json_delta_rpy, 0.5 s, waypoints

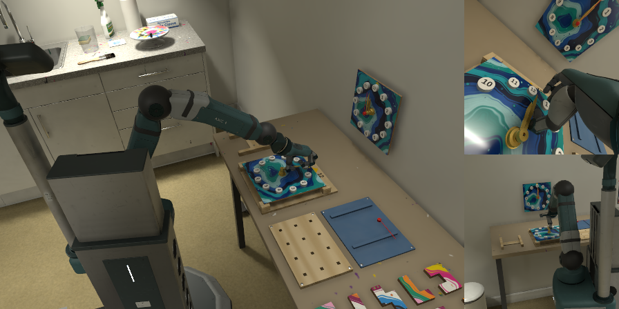R 168 -601 39, 1 -10 -99, 13 -99 11, 27, tips 16 18 106, 16 76 108, 6 43 74. Base. Camera -786 -367 872, 79 1 -61, -6 -99 -9

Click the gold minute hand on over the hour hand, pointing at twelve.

{"arm": {"position": {"x": 2.8, "y": -0.9, "z": 0.0}, "rotation": {"roll": 0.0, "pitch": 0.3, "yaw": 0.3}, "thumb": {"thumb_x": -0.1, "thumb_y": 0.1, "thumb_z": -0.1}, "index": {"index_x": 0.1, "index_y": 0.9, "index_z": -0.4}, "middle": {"middle_x": 0.0, "middle_y": 0.1, "middle_z": -0.4}}}
